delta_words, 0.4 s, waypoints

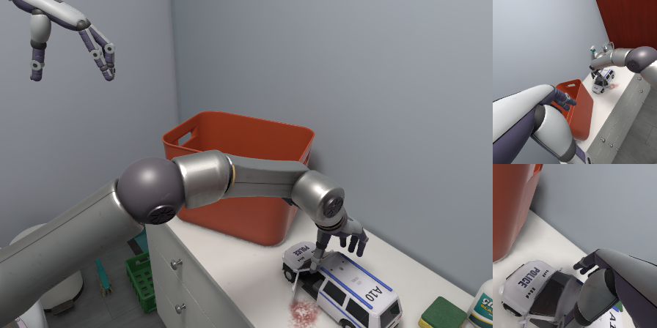R 224 550 566, -1 100 -3, 78 3 62, 106, tips 16 -12 136, 28 115 137, 5 116 138, -18 116 134. L -324 158 625, 0 100 0, -96 0 -27, 106, tips 17 12 136, 28 -115 137, 6 -116 138, -18 -116 134. Camera 1446, 2 48 88, 100 -4 0

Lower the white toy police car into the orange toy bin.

R right 1 down 27 near 1 tipaway 0t500500500i500500500r500500500
